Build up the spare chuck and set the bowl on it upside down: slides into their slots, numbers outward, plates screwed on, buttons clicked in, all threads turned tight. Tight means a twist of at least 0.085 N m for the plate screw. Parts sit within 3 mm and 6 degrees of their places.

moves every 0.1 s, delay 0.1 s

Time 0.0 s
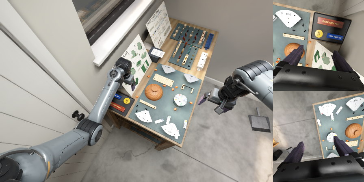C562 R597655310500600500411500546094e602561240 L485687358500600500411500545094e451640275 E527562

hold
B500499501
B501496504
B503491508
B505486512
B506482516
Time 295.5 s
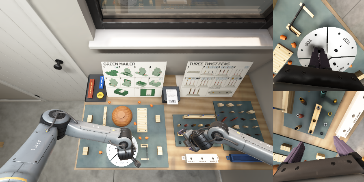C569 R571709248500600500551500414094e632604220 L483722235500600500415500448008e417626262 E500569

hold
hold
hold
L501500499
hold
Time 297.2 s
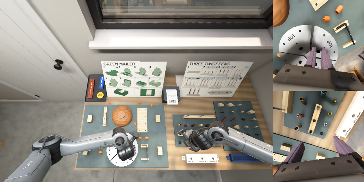C569 R571709248500600500551500414094e632604220 L483722235500600499584500446020e408641235 E500569

L501500500500445500500
L500500499500446500500
L500500500501446501500
L501500500500445501500
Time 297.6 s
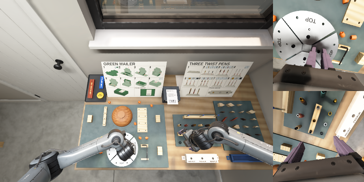C569 R571709249500600500551500414094e632604220 L483722235500600499597500526020e408646219 E500569

L501500500500445500500
L500500500501446500500
L499500500501446500500
L500499500500446500500
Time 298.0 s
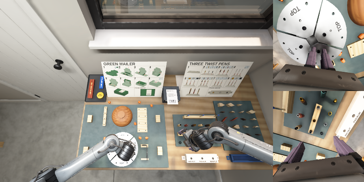C569 R571709248500600500551500414094e632604220 L483723235500600500545500589020e408648204 E500569

L500499501500446500500
L501500500500446500500
L500500501501446500500
L500500500501446500500
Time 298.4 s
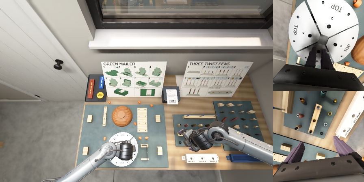C569 R571709248500600500551500414094e632604220 L483722235500600500464500593020e408647194 E500569

L500500500500446500500
L500500500500446500500
L501500501500446500500
L500500501501446500500
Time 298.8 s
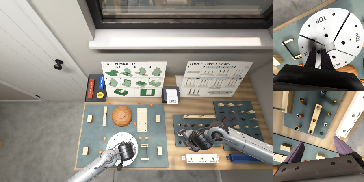C569 R571709249500600500551500414094e632604220 L483722235500600500407500537020e409646188 E500569

L500500500501445500500
L499500500500445500500
L501500500500446500500
L500500500500446500500
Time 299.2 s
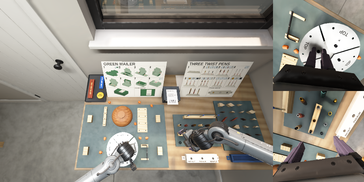C569 R571709248500600500551500414094e632604220 L483722235500600500411500455020e411647185 E500569

L499500501500446500500
L500500500500448501500
L501500500500454501500
L500500501501472500500
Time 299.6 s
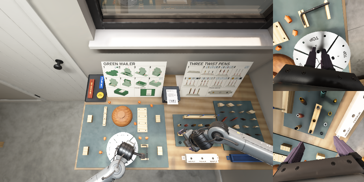C569 R571709249500600500551500414094e632604220 L483722235500600500468500405020e416647183 E500569

L499500500500490500500
hold
L500500500500501500480
hold
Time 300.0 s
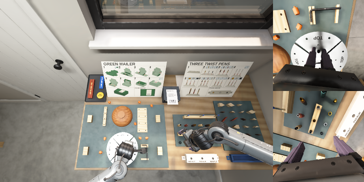C569 R571709249500600500551500414094e632604220 L483722235500600500476500403020e417647183 E500569

hold
hold
hold
hold
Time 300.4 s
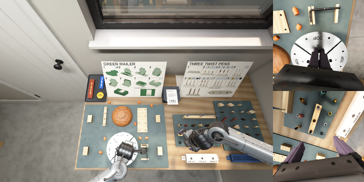C569 R571709249500600500551500414094e632604220 L483722235500600500476500403009e417647183 E500569

L500500500500504500500
L500500500500523500500
L500500500500544500500
L500500500500553500500
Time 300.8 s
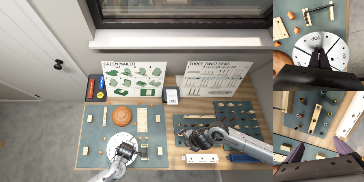C569 R571709249500600500551500414094e632604220 L483722235500600500444500417008e414647184 E500569

L500500500500554500500
L500500500500554500500
L500500500500554500500
L500500501500555500500
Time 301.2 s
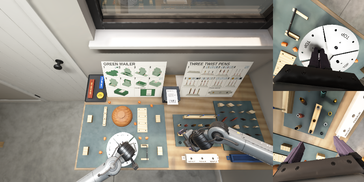C569 R571709249500600500551500414094e632604220 L483722235500600500401500485008e410647187 E500569

L500500501500554500500
L500500500500554500500
L500500500500554500500
L500500500500555500500e498501513
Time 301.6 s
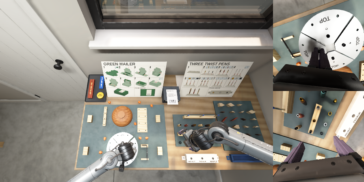C569 R571709249500600500551500414094e632604220 L483722235500600500423500563008e408647190 E500569

L500500500500555500500
L500500500500554500500
L500500500500554500500
L500500501500554500500
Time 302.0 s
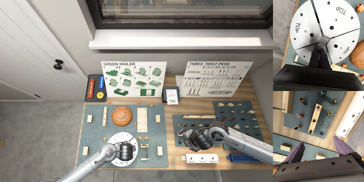C569 R571709248500600500551500414094e632604220 L483723235500600500495500600008e408647197 E500569

L500500501500554500500
L500500500500554500500e501501529
L500500500500555500500
L500500501500555500500
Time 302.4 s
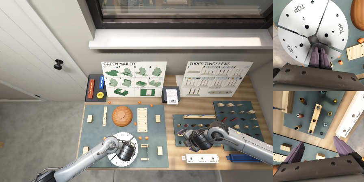C569 R571709248500600500551500414094e632604220 L483723235500600500571500571008e408648209 E500569

L500500501500554500500
L500500501500554500500
L500499501501555500500
L500499500500555499500
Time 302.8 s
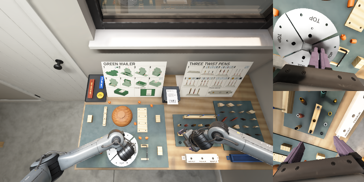C569 R571709249500600500551500414094e632604220 L483723235500600500600500495009e408645225 E500569

L500499500500555500500
L500500500500555500500
L500500500500554500500
L500499500500554500500e505488526
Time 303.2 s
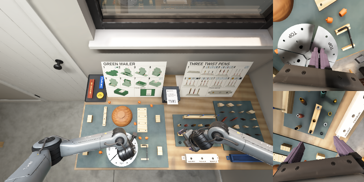C569 R571709248500600500551500414094e632604220 L483723235500600500564500423008e409639240 E500569

L500499500500555500500
L500499500500555500500
L500499501500555500500
L501499500500555500500
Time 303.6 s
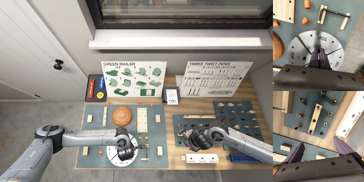C569 R571710248500600500551500414094e632604220 L483723235499600500486500401008e412633252 E500569

L501499500500554500500
L501499500500553500500e511486520
L500499500500548500500
L500499500500529500500
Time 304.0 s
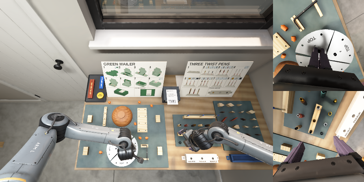C569 R571710249500600500551500414094e632604220 L483723235499600501420500440009e417627261 E500569

hold
hold
L501500499500500500512
hold
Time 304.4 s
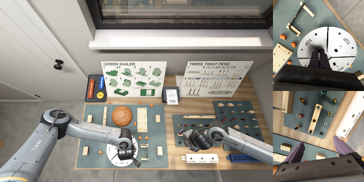C569 R571710249500600500551500414094e632605220 L483723236499600501415500447008e418626262 E500569

hold
hold
L499498501
L498492501499498499500
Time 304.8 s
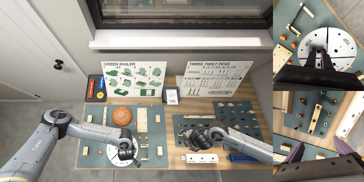C569 R571710248500600500551500414094e632605220 L483722235499600501415500447020e418626262 E500569

L497487502499494500509
L490486504499483501500
L483489507498472501500
L476496509496463501500
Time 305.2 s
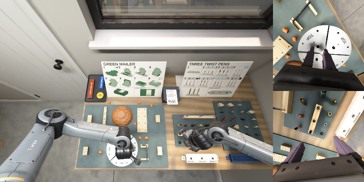C569 R571710248500600500551500414094e632605220 L479717237499600498431498428029e412625261 E500569

L474501511496457502500
L474502511496455504500
L474502511496455504500
L473503511497455505500
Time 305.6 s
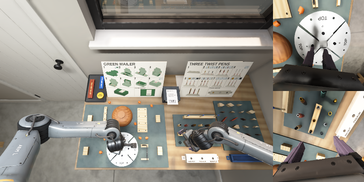C569 R571710248500600500551500414094e632605220 L468717242498600491491491401029e399624255 E500569

L472503511497455506500
L474502511497455506500
L473502511497455507500
L473503512497455508500
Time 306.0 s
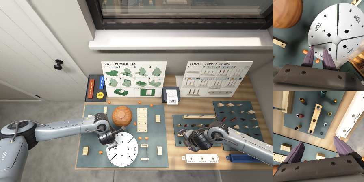C569 R571710248500600500551500414094e632605220 L455718247497599485557489419029e389622249 E500569

L474502512497456508500
L475502510498459508500
L477504509498463508500
L484511506498472506500
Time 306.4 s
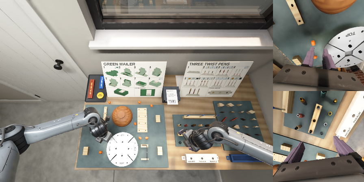C569 R571710248500600500551500414094e632605220 L444720251497598479595496468029e383621245 E500569

L490518505499482504500
L495521502500491503500
L498518500
L500510500
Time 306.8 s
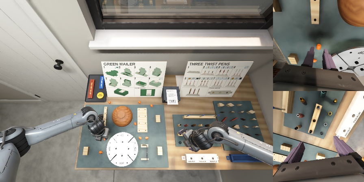C569 R571710248500600500551500414094e632605220 L442728252496597477599500485029e385623244 E500569

L500503501
hold
hold
L500505500
L500511501500499500500
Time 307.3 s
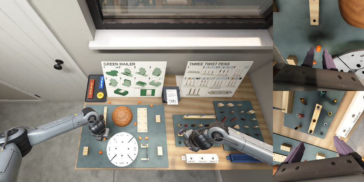C569 R571710249500600500551500414094e632605220 L442729253496597477599500485029e386624244 E500569

L501514500
L501515500
L501512500
L500508500501500499471
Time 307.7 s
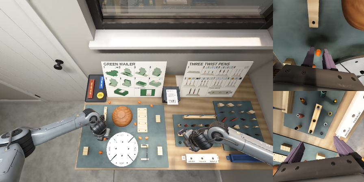C569 R571710248500600500551500414094e632605220 L442735253497597477599500486029e388626243 E500569

hold
L499502500500500500500
hold
hold
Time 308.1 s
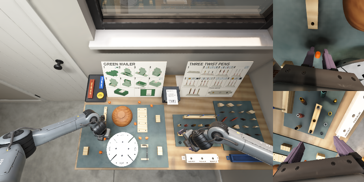C569 R571710249500600500551500414094e632605220 L441736253497597478599500486023e388626243 E500569

hold
L502500499
L502494499
L501485500
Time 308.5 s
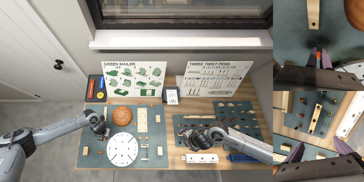C569 R571710248500600500551500414094e632605220 L442736253497597478599500486015e388626243 E500569

L500473501501501498500
L503464501502504494500
L509467501506511484500
L516475501510518474500
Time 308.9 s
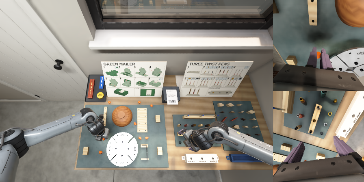C569 R571710249500600500551500414094e632604220 L443723253503598481598493481015e378619240 E500569

L520485501515522468500
L522492503520523465500
L522495503524523466500
L521496503527521467500
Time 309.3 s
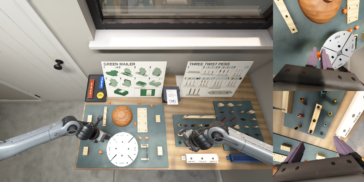C569 R571710248500600500551500414094e632605220 L452717254544590496574461445015e366611227 E500569

L520496503530519468500
L519495503532517470500
L518494502534514471500
L517494501534511473500
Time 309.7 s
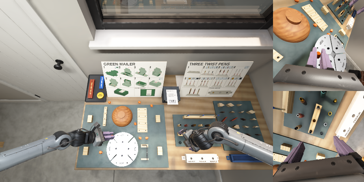C569 R571710248500600500551500414094e632605220 L461715255581558512536468412015e366615220 E500569

L514497500530507478500
L510501501523504483500
L506508500513502490500
L502513500505501497500
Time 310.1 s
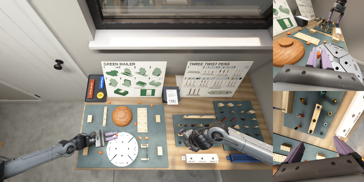C569 R571710248500600500551500414094e632605220 L466715255595524520521498402015e375625218 E500569

L500509500
L500503500500500500500
L500501500
hold
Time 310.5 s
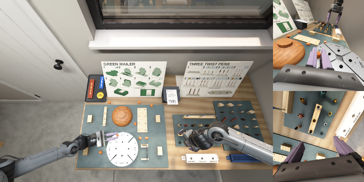C569 R571710249500600500551500414094e632605220 L466718255595522520521500402015e377627218 E500569

hold
hold
L500500500499500500500
L500501501498500499500
L500502501498500499500
